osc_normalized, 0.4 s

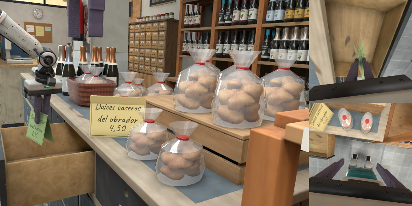R 301 43 1231, 0 0 -100, 0 -100 0, 128. L 307 641 904, -7 25 -97, -97 -26 0, 18. Camera 137 -501 1205, 51 84 -19, 86 -51 5

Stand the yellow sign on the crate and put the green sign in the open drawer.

[0.000, 0.000, 0.000, 0.000, 0.000, 0.000, -1.00, -0.012, 0.002, -0.577, 0.000, 0.000, 0.000, 0.99]
